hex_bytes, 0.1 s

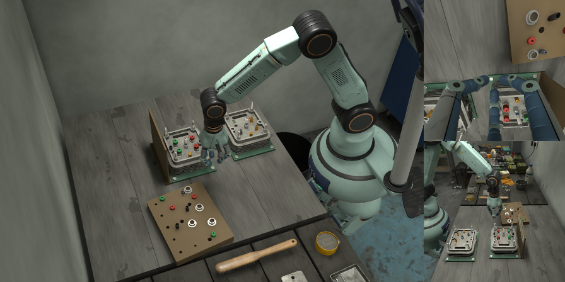R 12 1169 1022, 1 100 0, -97 1 25, 22, tips 0 -19 146, 16 9 147, -16 10 146. Base. Camera 1287, 0 73 69, 100 -1 0

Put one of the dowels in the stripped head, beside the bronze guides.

92A85A842800800800D72800800800800800800800800800800800800
